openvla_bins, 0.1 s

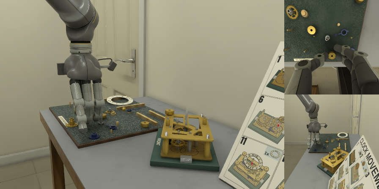R -168 58 692, -1 97 23, 46 21 -86, 20, tips 0 -22 175, 30 15 176, 0 22 178, -30 108 170. Base. Camera 267, 1 -97 -22

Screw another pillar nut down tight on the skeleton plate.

128 122 127 128 128 128 9 128 128 128 128 128 128 128 127 128 128 125 129 128 128 128
